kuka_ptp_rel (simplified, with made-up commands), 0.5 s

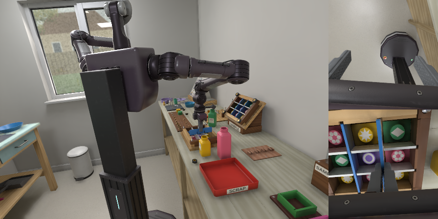R joints 67 67 -92 114 -72 -18 12, 367 -281 88, -1 0 -100, -85 -53 0, 3. L joints -27 138 40 111 -75 40 144, 443 256 406, 0 0 -100, 0 -100 0, 110. Torso joints 866. Base. Camera -612 -507 552, 86 42 -30, 40 -91 -10

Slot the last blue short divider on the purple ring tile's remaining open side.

R: PTP_REL {A1 -1.23, A2 -0.63, A3 -0.54, A4 -1.36, A5 1.69, A6 -0.79, A7 -1.08}
R: GRIP(0.0)
